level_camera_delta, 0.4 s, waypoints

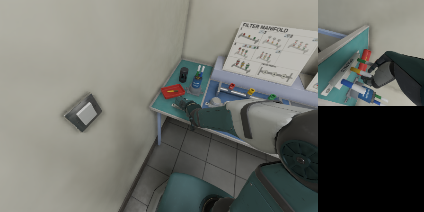R 158 532 469, 46 54 70, -83 0 55, 8, tips 16 30 124, 16 64 126, 6 43 74. Base. Camera 616, 0 78 63, 100 0 0

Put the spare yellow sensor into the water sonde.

R499500500500500500494t500503500i500494500m500500500 B500500500
